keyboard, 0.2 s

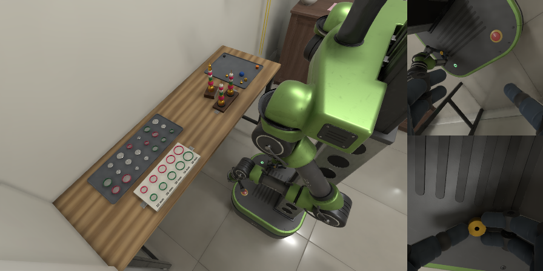R 408 1365 626, 0 100 0, -95 0 32, 12, tips 0 -15 130, 12 15 131, -12 13 130. L 127 1062 437, 33 90 28, -91 38 -15, 71, tips 0 45 145, 12 -43 146, -12 -43 147. Base. Camera 1629, -7 82 56, 100 8 0

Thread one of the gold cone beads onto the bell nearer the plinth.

R> x4
